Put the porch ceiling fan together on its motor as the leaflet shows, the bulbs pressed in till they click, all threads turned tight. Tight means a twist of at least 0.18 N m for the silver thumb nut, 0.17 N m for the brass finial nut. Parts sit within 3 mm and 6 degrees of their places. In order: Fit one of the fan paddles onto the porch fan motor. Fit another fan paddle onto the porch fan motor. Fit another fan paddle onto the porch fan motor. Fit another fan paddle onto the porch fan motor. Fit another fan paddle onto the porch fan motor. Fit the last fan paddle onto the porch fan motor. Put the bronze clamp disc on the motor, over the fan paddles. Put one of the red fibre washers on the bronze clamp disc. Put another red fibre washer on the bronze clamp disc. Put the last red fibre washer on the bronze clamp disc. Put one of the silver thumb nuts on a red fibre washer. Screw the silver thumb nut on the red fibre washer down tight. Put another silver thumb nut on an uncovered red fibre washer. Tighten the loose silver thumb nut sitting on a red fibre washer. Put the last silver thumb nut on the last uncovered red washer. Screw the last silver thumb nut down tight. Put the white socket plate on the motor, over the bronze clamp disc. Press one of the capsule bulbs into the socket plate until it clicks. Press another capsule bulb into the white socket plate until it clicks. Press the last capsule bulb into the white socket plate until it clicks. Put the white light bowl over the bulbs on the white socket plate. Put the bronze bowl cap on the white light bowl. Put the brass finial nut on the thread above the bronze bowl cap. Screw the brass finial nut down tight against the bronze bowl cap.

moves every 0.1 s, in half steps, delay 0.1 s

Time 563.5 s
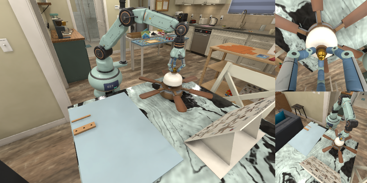C535 R564595446500600500419500559031t500477646i521512646m479512647e486519481

R500500500500528500500t500503500i496498500m505497500
R500500500500554500500t500499500i496498500
R500500500500580500500i499499500m500499499
R500500500500596500500t500503499i496498498m504496497
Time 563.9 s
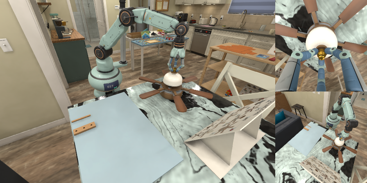C535 R564595446500600500436500576022t500482647i517510647m484510647e486519481

R500500498500606500500t500507497i492496496m508494495
R500500500502608500500t500509496i488495494m512493494
R500500500502610500500
R500500500500610500500
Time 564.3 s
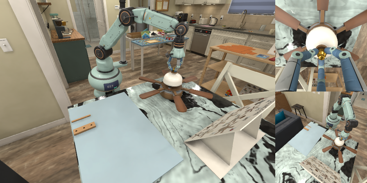C535 R564595446500600500507500600020t500483646i517508646m485510646e486518481

R500500500500608500500
R500500500502610500500
R500500500502610500500m509494496
R500500502502610500500
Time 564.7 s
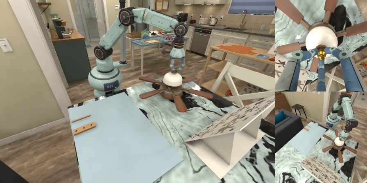C535 R563595446500600500578500562019t500483646i517508646m485510646e486518481

R502500501502608500500
R502500501502608500500
R502500501502610501500
R502498501502608501500i488498495
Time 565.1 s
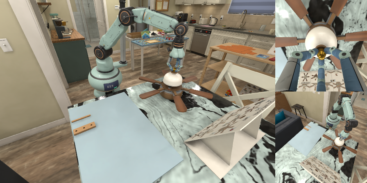C535 R563595446500600500599500483019t500483646i517508646m485509646e485518481

R502500500500610500500
R502500500500608500500
R502498500500608500500
R502500500500610500500
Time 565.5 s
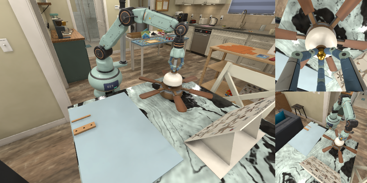C535 R563595446500600500555500416019t500483646i516508646m485509646e486518481

R502500500501608498500
R502498500501608498500
R502498500500608500500
R504500499500608500500i490496496m511495495
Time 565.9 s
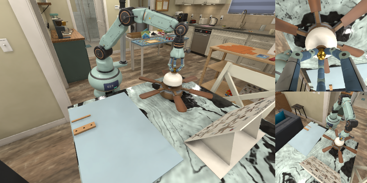C535 R564595446500600500475500403019t500483646i516509646m485509646e486518481

R501500498500608500500
R501498498502608500500
R501500498502608500500
R501500498500610500500
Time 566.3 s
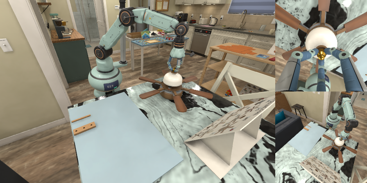C535 R564595446500600500412500453019t500483646i516509646m484510647e486519481

R500498498500602500500
R500498498500562500500
R500500498500520500500
hold
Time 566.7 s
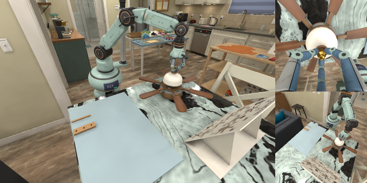C535 R564595446500600500402500519019t500484646i516509646m485510647e486518481

R500498500500500500500
hold
Rt500505498i492496496m509495496
R500500498t500502499i497499499m503498499
R500500498500498500500t500499500i501501500m499501500
R500500500500494500500t500497500i503502500m497502500
R500500500500482500500t500495500i504503500m496502500
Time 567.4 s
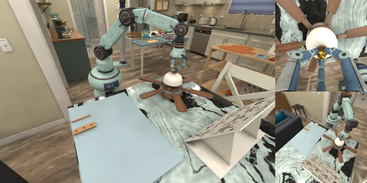C535 R564595446500600500402500520021t500483646i517509647m484511647e486519481

R500500500500446500500t500493500i505503500m495502499
R500500500498412500500i503502500
R500500500498396499500m498500500
R500500502500392500500
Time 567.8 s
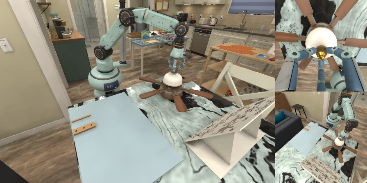C535 R564595446500600500402500481033t500476646i521512647m479513646e486519481

R498500500500392500500
R500502500500390500500
R500500500500390500500
R500500500498390500500
